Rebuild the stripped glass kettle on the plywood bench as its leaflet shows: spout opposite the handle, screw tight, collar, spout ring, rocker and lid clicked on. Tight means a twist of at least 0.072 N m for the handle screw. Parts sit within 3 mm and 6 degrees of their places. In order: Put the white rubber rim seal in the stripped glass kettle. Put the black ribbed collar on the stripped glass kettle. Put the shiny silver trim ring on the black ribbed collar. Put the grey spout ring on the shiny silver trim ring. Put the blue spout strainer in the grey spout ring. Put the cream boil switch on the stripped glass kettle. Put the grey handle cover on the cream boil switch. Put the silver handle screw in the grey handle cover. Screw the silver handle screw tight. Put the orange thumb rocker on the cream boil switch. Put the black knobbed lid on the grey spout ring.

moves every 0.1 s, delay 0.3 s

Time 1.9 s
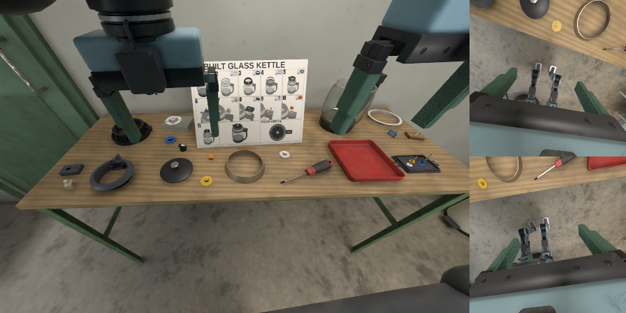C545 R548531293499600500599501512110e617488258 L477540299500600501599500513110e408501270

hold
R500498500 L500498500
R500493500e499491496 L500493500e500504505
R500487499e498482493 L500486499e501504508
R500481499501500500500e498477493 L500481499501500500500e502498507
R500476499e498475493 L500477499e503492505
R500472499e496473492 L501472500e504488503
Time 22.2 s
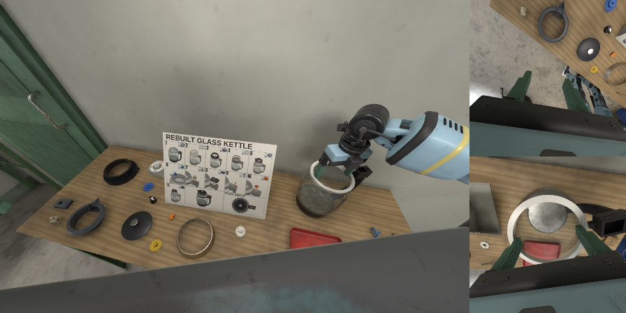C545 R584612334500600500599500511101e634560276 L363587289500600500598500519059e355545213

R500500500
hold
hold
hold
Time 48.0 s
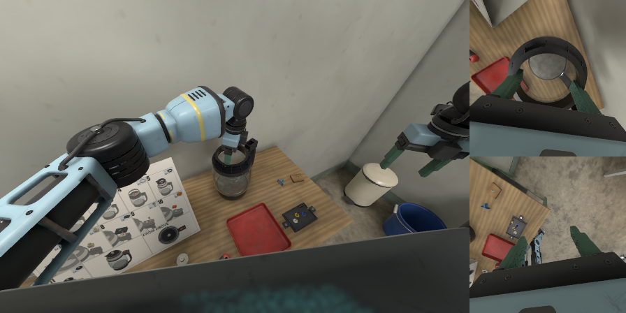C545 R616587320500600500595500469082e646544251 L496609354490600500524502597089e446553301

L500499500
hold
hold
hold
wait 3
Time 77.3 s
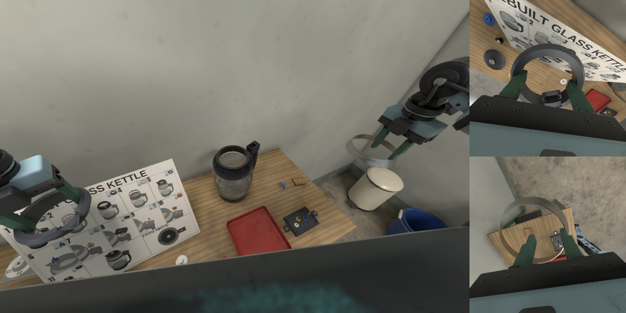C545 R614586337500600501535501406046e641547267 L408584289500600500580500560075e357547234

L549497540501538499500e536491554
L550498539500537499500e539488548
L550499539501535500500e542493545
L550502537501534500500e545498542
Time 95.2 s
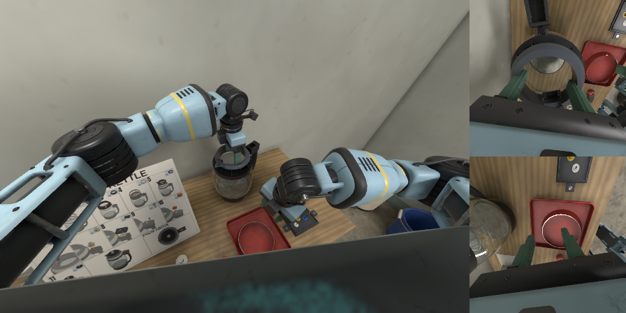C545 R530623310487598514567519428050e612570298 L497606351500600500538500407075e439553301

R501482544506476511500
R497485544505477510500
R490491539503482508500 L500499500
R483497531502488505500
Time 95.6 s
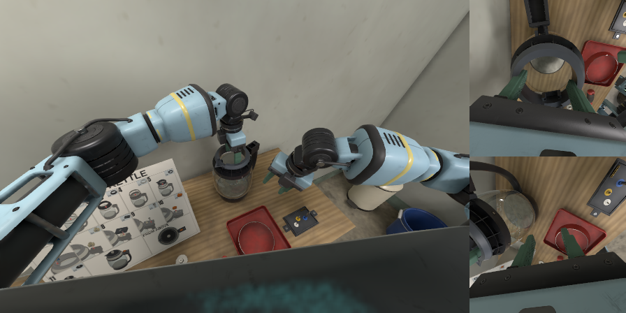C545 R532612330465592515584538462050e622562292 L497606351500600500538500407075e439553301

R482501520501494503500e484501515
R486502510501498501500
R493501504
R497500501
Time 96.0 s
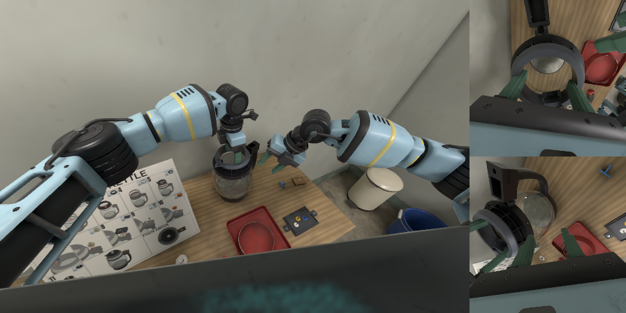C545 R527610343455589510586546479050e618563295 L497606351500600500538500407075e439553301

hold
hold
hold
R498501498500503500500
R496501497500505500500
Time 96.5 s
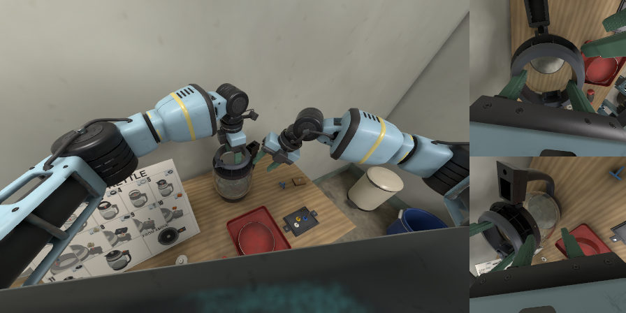C545 R525610345454588511586547480050e615562298 L497605351500600500538500407075e439553301

R494503497500505500500
R494505499
R495505500500502500500
R497504501
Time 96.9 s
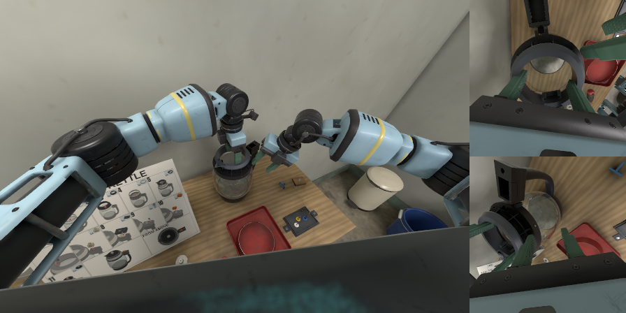C545 R524610344455588513585547476050e615563298 L497605351500600500538500407075e439553301

hold
R499503500
hold
hold
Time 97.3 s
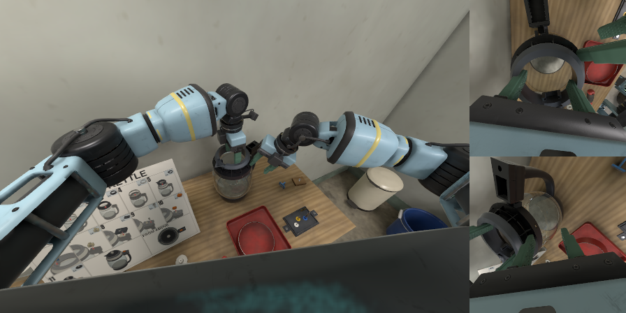C545 R522612344455588514584547474050e613564299 L497605351500600500538500407075e439553301

R499503501
R499506501
R498509501
R498511501
R499514501
R499516500
R498517500
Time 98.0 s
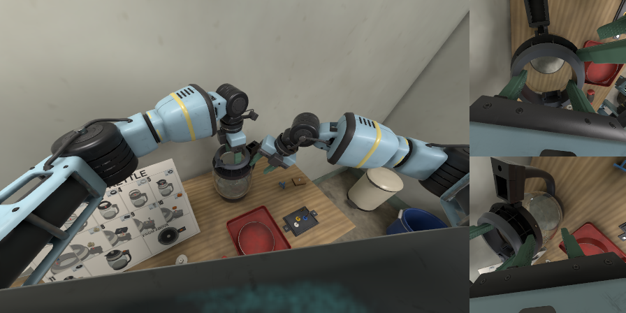C545 R522612344454588515584548474050e614564298 L497606351500600501538500407075e439553301

R497517500498500497500
R498517500
R498518500
hold
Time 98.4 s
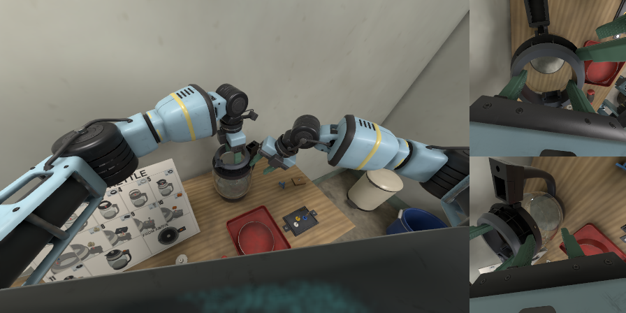C545 R522613345452586516583550475050e614565298 L497606352500600501538500408075e439553302

R497518500
R497519500
hold
hold
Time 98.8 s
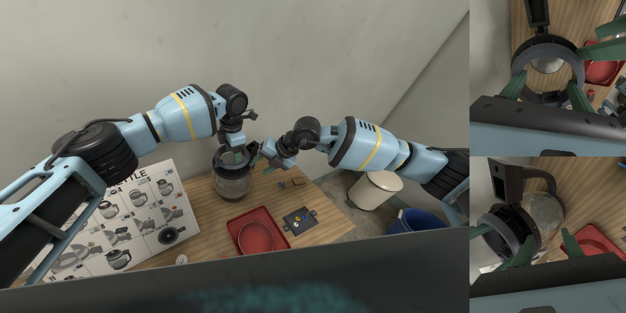C545 R522613345451586516582552475050e615565298 L497606352500600501538500408075e439553302

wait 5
L500498500
L500497500
L500496500
hold
L500495500
L500494500
R498520500 L500493500
L501492500
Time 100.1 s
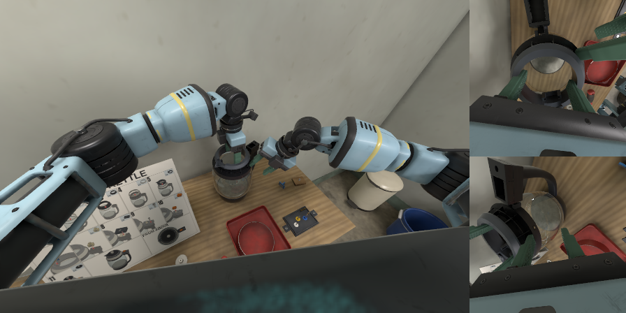C545 R522613345451585516582552475050e615565297 L497605351500600501538500408075e438553302

L501491500
L502490500
L501497500
R498521500 L501500500
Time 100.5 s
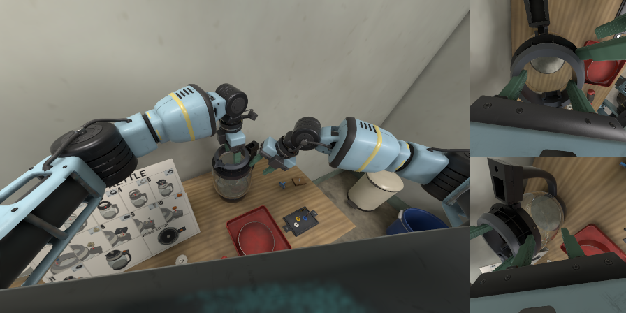C545 R522613345450585516582552476051e615565297 L497604352500600501538501408075e438552302

L501499500
hold
L501498500
L501498500
hold
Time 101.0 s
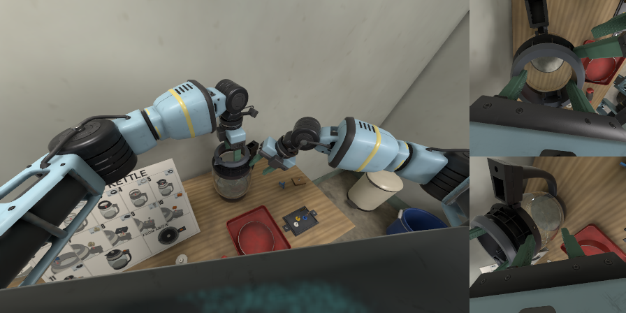C545 R521614345450585516582552476051e615566298 L497603352500600501538501408075e438552302

hold
hold
hold
hold
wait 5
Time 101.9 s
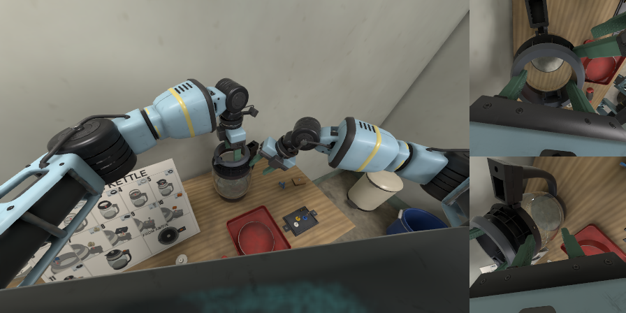C545 R521614345450585516582552476051e615566298 L497602352500600501538501408075e438552302

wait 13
R506513497 L501498501
R513506492496499493500 L501496501
R514501482496494490500 L501489500
R513500469496489487532 L499482498
R507504457496486485500 L492481491
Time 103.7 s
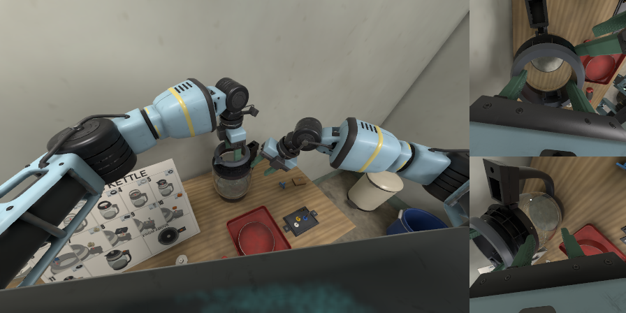C545 R524614344452586515582551475051e616565296 L497601351500600500538500407075e439551301

R501514449496484484500 L484485483
R496522449497484484500 L476489475e463496496
R495526451498484484500 L470492469e456498494
R494530453498484485500 L468495465e454501491
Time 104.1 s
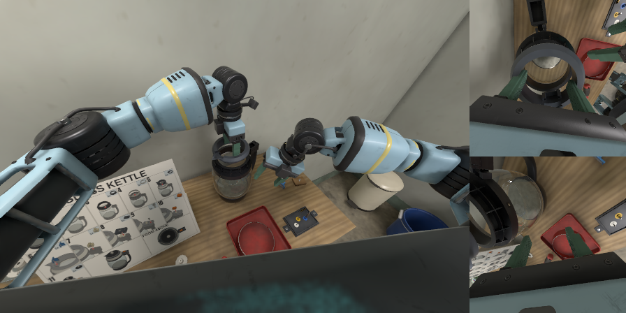C545 R527615329467594504593534487073e616563296 L495594348500600500538500407075e436548302

R493535456499485486500 L467498463e455504489
R492538462500486487500 L467499464e457503486
R492541468501487489500 L466500464
R494540476501490492500 L466500464
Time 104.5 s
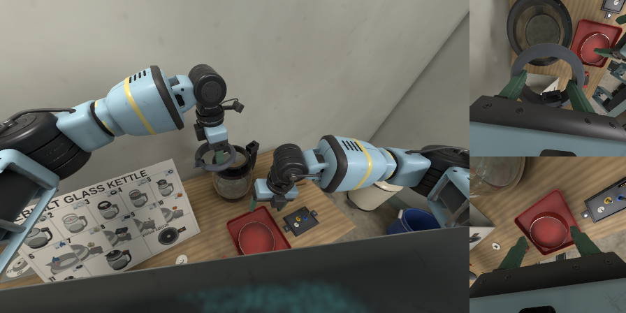C545 R525627309489599496599511510082e609566301 L483590335501600501538500408075e419547299

R496537483500494495500 L466501464
R498529490 L467501465
R499521495 L468501467
R500511498500500500500 L472501472
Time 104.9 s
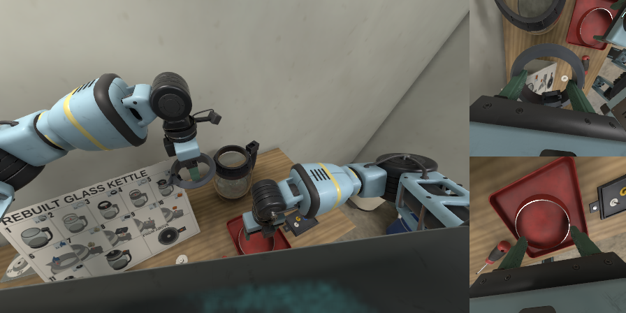C545 R522644297505600497596496526082e596575305 L469589319501600500538500408075e401548292

L476502477
L482501483
L488501488
L494501494
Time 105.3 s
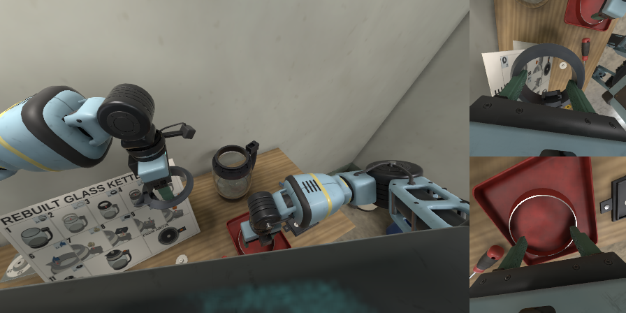C545 R522651295506600497596495528082e594580304 L455589305501600500538500408075e384550281

hold
hold
hold
hold
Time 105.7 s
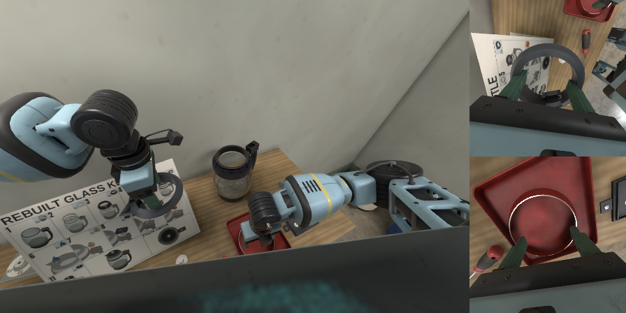C545 R522651295506600497596495528082e594580304 L452589302501600499538499408075e381550278

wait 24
R496504503502500503500
R493507506503500506524
R495507504502500505500
R498504502
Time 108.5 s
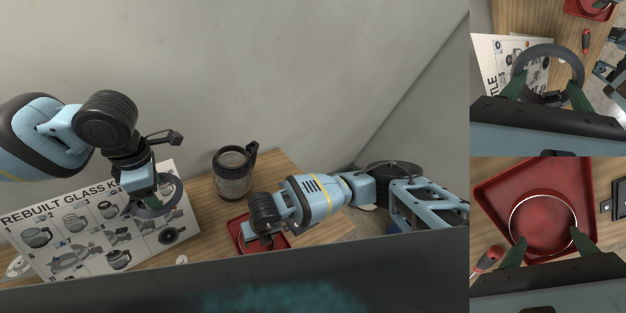C545 R521652295504600498596496528082e594580304 L452590302501600499538499408075e381550278

hold
R500501500
hold
hold
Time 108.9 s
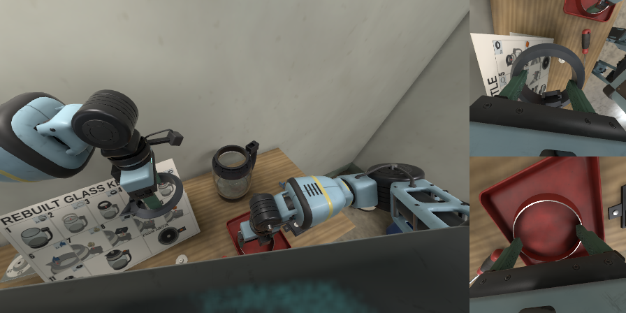C545 R520653296500600500596500528103e595581303 L452590302501600499538499408075e381550278

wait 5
R500485500
R500468500500501500500
R500452503500503500500
R499444505500506500500e501471511
R497440509500508500500e498468512
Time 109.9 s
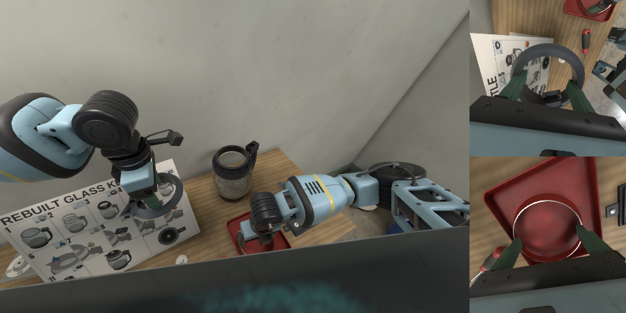C545 R520647296500600500596500527103e595578304 L452590302501600499538499408075e381550278

R496441512500510499500e496468511
R494442518500511499500
R492444523500512499500
R489449530499513500500
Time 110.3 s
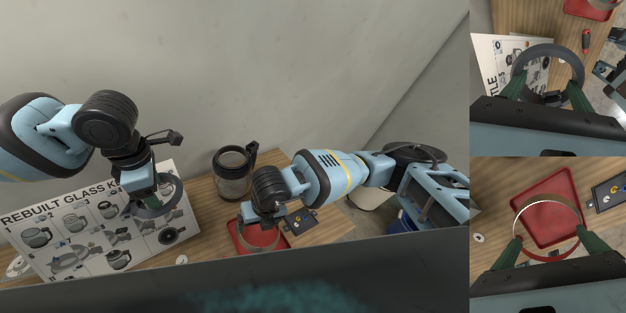C545 R519622300500600500599500516103e595566309 L452590302501600499538499408075e381550278

R487453536500513500500
R485458542500513500500
R483463546500513500500
R481471551500512500500
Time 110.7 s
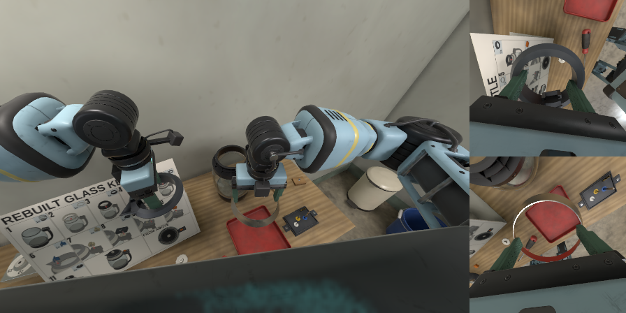C545 R515602310500600500600500500103e592556312 L452590302501600499538499408075e381550278

R479478553501512499500
R479489554501510499500
R481500552501508500500
R486516541501506500500
